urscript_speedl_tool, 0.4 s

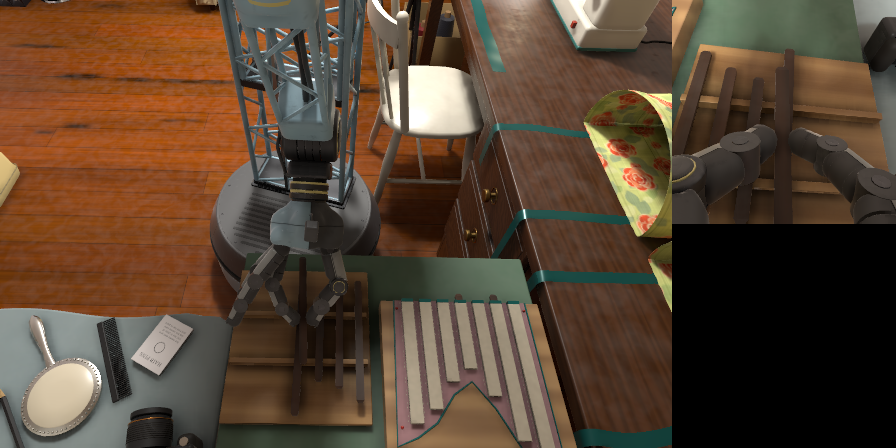R -41 635 284, -5 64 -77, -100 -8 0, 6, tips 0 -17 176, 30 101 174, 0 13 178, -30 102 172. Camera 706, 1 81 58, 100 -2 0

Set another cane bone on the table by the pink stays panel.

speedl(in_tool([-0.066, -0.201, -0.104, -0.04, -0.01, 0.04]), a=5)
rq_move(255)
set_thumb([0.000, -0.006, 0.003])
set_index([0.000, 0.000, 0.000])
set_middle([0.000, 0.010, 0.005])
set_ring([0.000, -0.013, 0.009])
